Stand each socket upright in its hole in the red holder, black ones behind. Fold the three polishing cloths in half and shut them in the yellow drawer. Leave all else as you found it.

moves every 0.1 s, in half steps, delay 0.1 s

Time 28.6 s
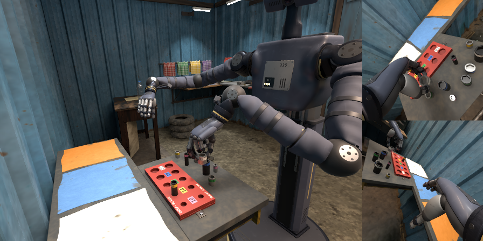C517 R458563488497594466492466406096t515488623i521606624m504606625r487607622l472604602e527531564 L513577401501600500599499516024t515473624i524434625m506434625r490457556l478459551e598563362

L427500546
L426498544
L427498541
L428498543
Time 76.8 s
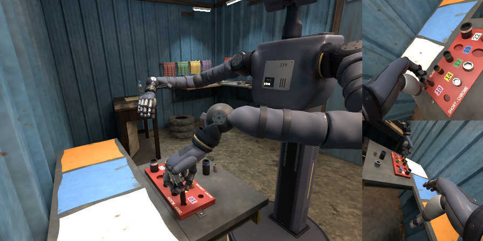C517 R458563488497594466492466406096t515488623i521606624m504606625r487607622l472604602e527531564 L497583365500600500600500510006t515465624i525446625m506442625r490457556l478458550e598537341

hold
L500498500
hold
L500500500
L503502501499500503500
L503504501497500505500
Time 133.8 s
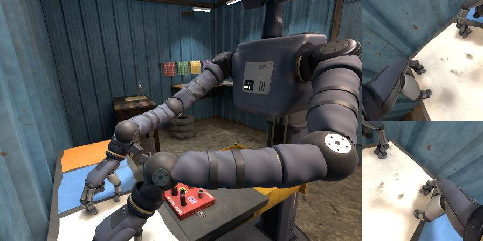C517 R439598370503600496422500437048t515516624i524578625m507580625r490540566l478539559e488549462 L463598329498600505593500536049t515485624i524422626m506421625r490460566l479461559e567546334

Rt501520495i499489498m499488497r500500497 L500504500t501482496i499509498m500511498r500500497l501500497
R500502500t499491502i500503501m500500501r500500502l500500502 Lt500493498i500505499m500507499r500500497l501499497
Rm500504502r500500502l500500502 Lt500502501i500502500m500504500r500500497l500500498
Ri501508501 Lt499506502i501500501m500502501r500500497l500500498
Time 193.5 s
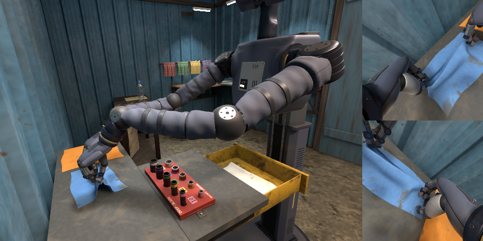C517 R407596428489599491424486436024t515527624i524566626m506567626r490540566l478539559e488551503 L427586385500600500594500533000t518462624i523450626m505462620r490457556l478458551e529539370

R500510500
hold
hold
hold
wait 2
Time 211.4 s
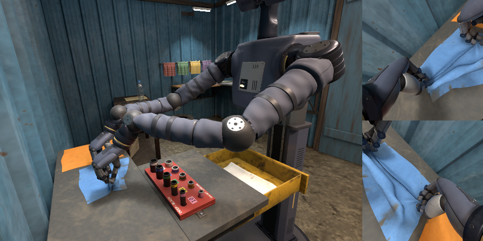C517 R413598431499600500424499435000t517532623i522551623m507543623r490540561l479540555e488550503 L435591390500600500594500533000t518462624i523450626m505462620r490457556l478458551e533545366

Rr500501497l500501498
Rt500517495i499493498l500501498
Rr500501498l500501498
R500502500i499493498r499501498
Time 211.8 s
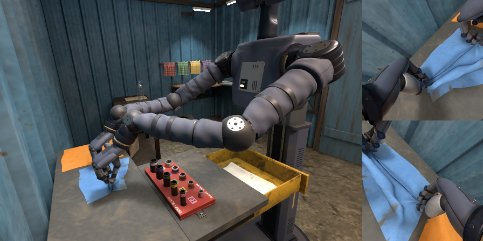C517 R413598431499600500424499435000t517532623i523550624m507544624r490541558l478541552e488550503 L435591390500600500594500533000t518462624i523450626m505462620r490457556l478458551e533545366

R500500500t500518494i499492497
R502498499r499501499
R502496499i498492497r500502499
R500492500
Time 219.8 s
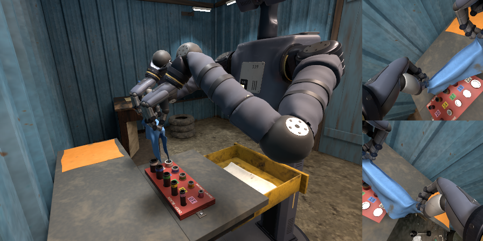C517 R462545429499600499416499446000t517533623i523548624m507545624r490543556l478541551e483540511 L480545386500600500598500520000t518462623i523450626m505462620r490457556l478458551e550539339

L504500501
hold
R500500500
hold
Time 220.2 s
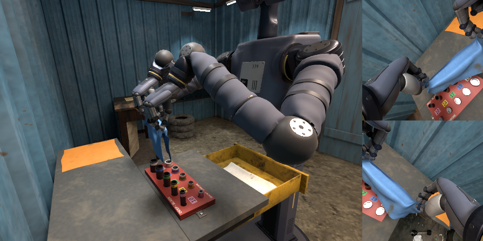C517 R464545429499600499416499446000t517533623i523548624m507545624r490543556l478541551e483540511 L482545386499600500598501520000t518462623i523450626m505462620r490457556l478458551e551539338

hold
hold
hold
hold
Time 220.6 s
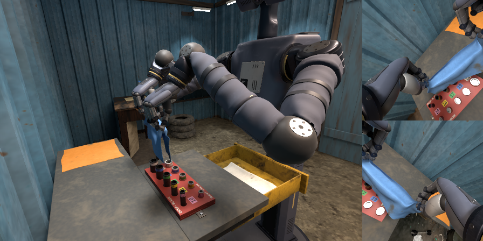C517 R464545429499600499416499446000t517533623i523548624m507545624r490543556l478541551e483540511 L482545386499600500598500520000t518462623i523450626m505462620r490457556l478458551e551539338

hold
B496500501
B487500504
B473500509
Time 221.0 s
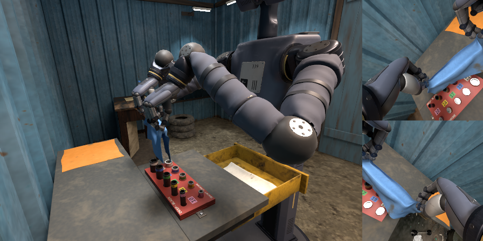C517 R464545429499600499416499446000t517533623i523548624m507545624r490543556l478541551e484540511 L482545386500600500598500520000t518462623i523450626m505462620r490457556l478458551e551539338

B460499514
B450499518
B443499520
B438499520
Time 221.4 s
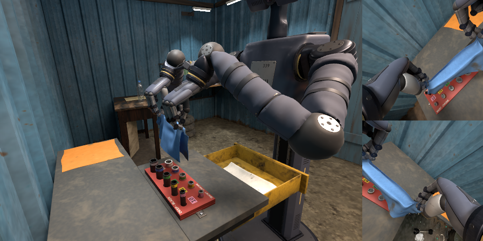C517 R479545430500600499418499443000t517533623i523548624m507545624r490543556l478541551e496540513 L499545388500600500597500523000t518462623i523450626m505462620r490457556l478458551e570539343

L500500500 B437499521
B438499521
B443499520
B451499517
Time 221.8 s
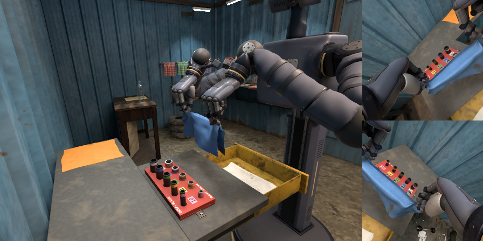C517 R505545434499600499421499438000t517533623i523548624m507544624r490543556l478541551e517540517 L527545393499600500596501529000t518462623i523450626m505462620r490457556l478458551e601539352

L496502499 B462499512
B474500507
B488500502
hold
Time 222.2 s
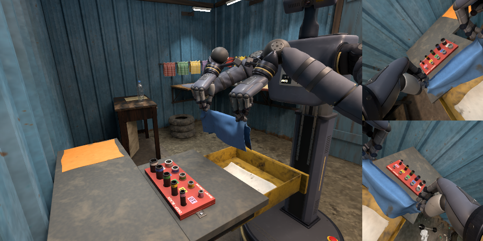C517 R523545437499600499424499435000t517533623i523548624m507544624r490543556l478541551e530540521 L546545397499600500594501533000t518462623i523450626m505462620r490457556l478458551e620539359

hold
hold
hold
hold
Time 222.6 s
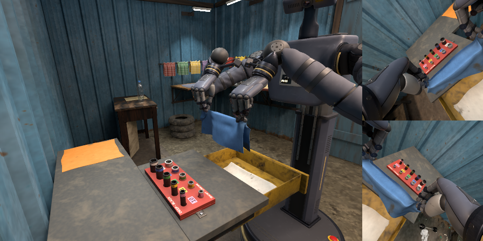C517 R522545437500600499424499435000t517533623i523548624m507544624r490543556l478541551e530540521 L545545397500600500594500533000t518462623i523450626m505462620r490457556l478458551e621539359

hold
hold
hold
hold
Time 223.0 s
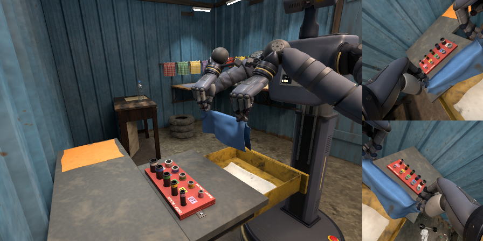C517 R522545437499600499424499435000t517533623i523548624m507544624r490543556l478541551e530540521 L546545397499600500594500533000t518462623i523450626m505462620r490457556l478458551e621539359

hold
hold
hold
hold
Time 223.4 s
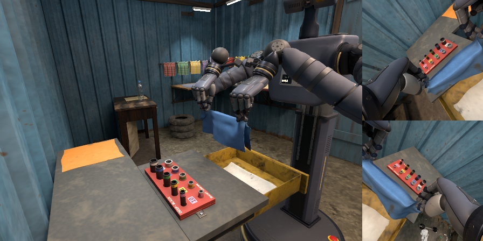C517 R522545437499600499424499435000t517533623i523548624m507544624r490543556l478541551e530540521 L546545397499600500594500533000t518462623i523450626m505462620r490457556l478458551e621539359

hold
hold
hold
hold
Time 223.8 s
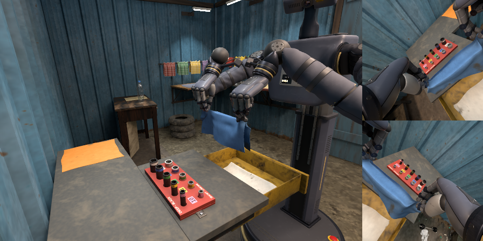C517 R522545437499600499424499435000t517533623i523548624m507544624r490543556l478541551e530540521 L546545397499600500594500533000t518462623i523450626m505462620r490457556l478458551e621539359

hold
hold
hold
hold
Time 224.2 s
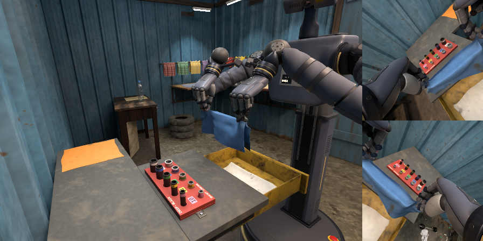C517 R522545437499600499424499435000t517533623i523548624m507544624r490543556l478541551e530540521 L546545397499600500594500533000t518462623i523450626m505462620r490457556l478458551e621539359

hold
hold
hold
hold
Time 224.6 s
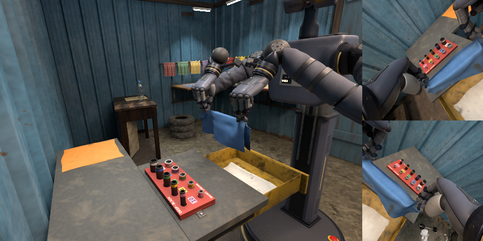C517 R522545437499600499424499435000t517533623i523548624m507544624r490543556l478541551e530540521 L546545397499600500594500533000t518462623i523450626m505462620r490457556l478458551e621539359

hold
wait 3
R503504501 L503504501
R503508501499500503500 L503508501499500503500
R505516503497500505500 L505516503497500505500
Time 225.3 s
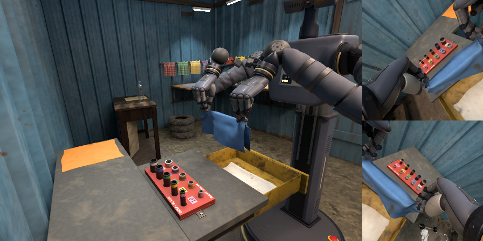C517 R523546438499600499424499435000t517533623i523548624m507544624r490543556l478541551e530540521 L546546398499600500594501533000t518462623i523450626m505462620r490457556l478458551e621539359

R508524506494500508500 L508524506494500508500
R513536508493500511500 L513536506493500511500
R514544510494500513500 L515544508494500513500
R516550509492500515500 L516550509492500515500
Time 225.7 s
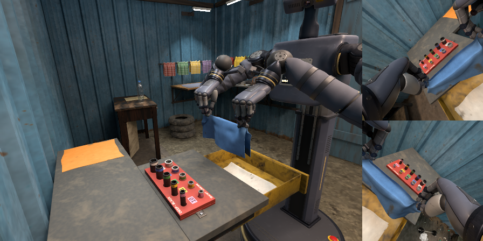C517 R524552439493600495424491435000t517533623i523548624m507545624r490543556l478541551e532544525 L548552398493600496594508533000t518462623i523450626m505462621r490457556l478458551e625543359

R515552508491502516500 L516554509491500516500
R513552508492502515500 L513552508492500515500
R511550507494500513500 L510550505494500513500
R508548504493498511500 L508550504493500511500
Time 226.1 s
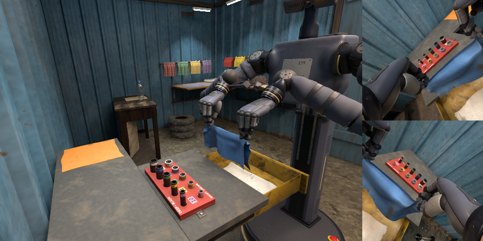C517 R527562440481598490425479437000t517533623i523548624m507545624r490543556l478541551e537551533 L550563400482598490593520532000t517460623i523450626m505462620r490457556l478458551e634550359

R505548503495500510500 L505550503493500511500
R503550503495500510500 L503548503495500510500
R503550501494500508500e521516525 L503548501494500508500e528516503
R503550501494500508500e520514523 L503550501494500508500e528514503
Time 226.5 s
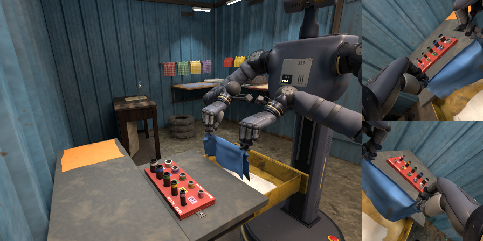C517 R527573440474596486427471437000t517533623i523548624m507545624r490543556l478541551e543556539 L551573400475596486591529531000t516460623i523450626m505462620r490457556l478458551e641555360

R503548501494500508500e522516520 L503552501495500510500
R503548501495500510500e523518520 L503550501495500510500
R503546501495500510500e523518518 L503546501494500508500
R501542502494500508500 L500540500496500508500
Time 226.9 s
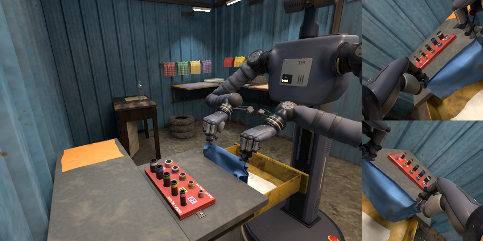C517 R528583440468593482430464439000t517533623i523548624m507545624r490543556l478541551e547559543 L551584400469593482589536530000t516460623i523450626m505462620r490457556l478458551e647559362

R501534502496500506500 L500534500498500507500
R500524500497500503500 L502524499497500505500
R502514499499500503500 L502514499
L500506500
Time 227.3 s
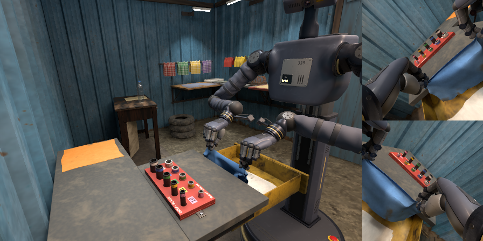C517 R527589440465591480431460440000t517534623i523548624m507545624r490543556l478541551e551562546 L551590400465591480587540529000t516460623i523450626m505462620r490457556l478458551e651562364

R500502500
hold
hold
hold
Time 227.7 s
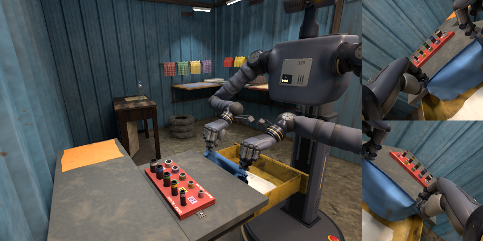C517 R527590441464591480431460440000t517534623i523548624m507545624r490543556l478541551e551563546 L551590400465591480587540529000t516460623i523450626m505462620r490457556l478458551e651562364

hold
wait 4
R503498501 L504498501
R508496504501500497500 L508496504501500497500
R516494509504500494500 L515496508504500494500
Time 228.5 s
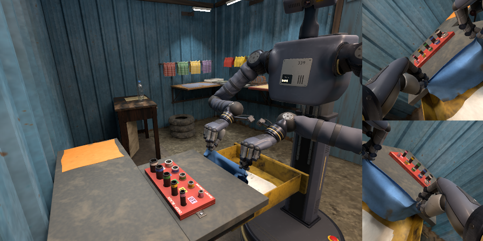C517 R528590441464591480431460440000t517534623i523548624m507545624r490543556l478541551e551563546 L551590401465591480587540529000t516460623i523450626m505462620r490457556l478458551e651562364

R521492512506500492500 L521492512506500492500
R523492513505500490500 L524492515505500490500
R524492515505500490500 L524490515505500490500
R524492515505500490500 L523490513505500490500
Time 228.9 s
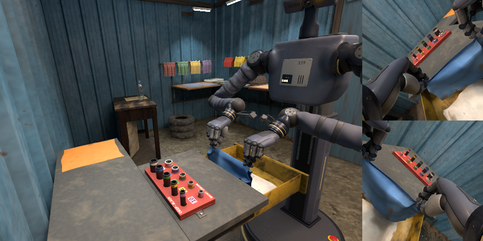C517 R533588443470594483429466439000t517533623i523548624m507545624r490543556l478541551e551562546 L556589403471594484589533530000t516460623i523450626m505462620r490457556l478458551e652562363

R522492514505500490500 L521492512505500490500
R516494509506500492500 L516494509504500492500
R510496505 L511496507503500495500
hold
